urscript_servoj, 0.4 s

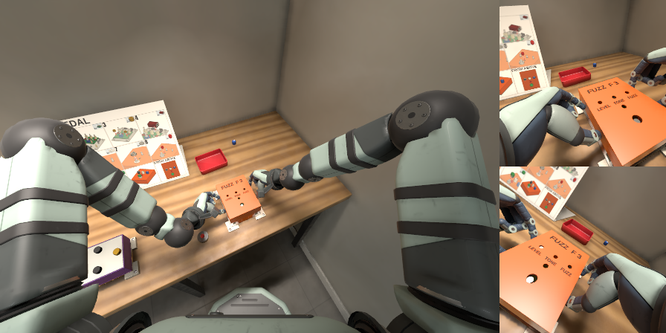R joints 120 10 25 110 -4 15 -20, 485 -14 60, -14 30 -94, 91 40 -1, 28, tips 11 11 104, 12 68 105, 5 36 62, -8 34 55. L joints 112 22 14 135 -23 64 0, 433 101 56, 28 -61 -74, -90 -44 2, 29, tips 11 -10 104, 12 -68 105, 5 -37 62, -8 -34 55. Torso joints 739. Base. Head 0 52. Camera 131 1 646, 62 0 -79, 0 -100 0
servoj([2.0876, 0.1734, 0.4361, 1.9132, -0.0615, 0.2657, -0.3425]) # right
rq_move(165) # right
set_thumb([0.011, 0.011, 0.104]) # right
set_index([0.012, 0.068, 0.105]) # right
set_middle([0.005, 0.036, 0.062]) # right
set_ring([-0.008, 0.034, 0.055]) # right
servoj([1.9590, 0.3890, 0.2449, 2.3500, -0.4035, 1.1251, -0.0034]) # left
rq_move(163) # left
set_thumb([0.011, -0.010, 0.104]) # left
set_index([0.012, -0.068, 0.105]) # left
set_middle([0.005, -0.037, 0.062]) # left
set_ring([-0.008, -0.034, 0.055]) # left
set_torso([0.739])
set_base([0.000, 0.000, 0.0000])
set_head([-0.0005, 0.8997])

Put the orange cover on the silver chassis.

servoj([2.0462, 0.1592, 0.4500, 1.9092, -0.0900, 0.2940, -0.3442]) # right
rq_move(177) # right
set_thumb([0.030, 0.013, 0.103]) # right
set_index([0.017, 0.064, 0.105]) # right
servoj([1.9064, 0.3494, 0.2459, 2.3064, -0.4795, 1.1392, -0.0218]) # left
rq_move(210) # left
set_thumb([0.030, -0.016, 0.103]) # left
set_index([0.016, -0.064, 0.106]) # left
set_ring([-0.008, -0.033, 0.054]) # left
set_base([0.000, 0.000, -0.0002])
set_head([-0.0016, 0.8993])
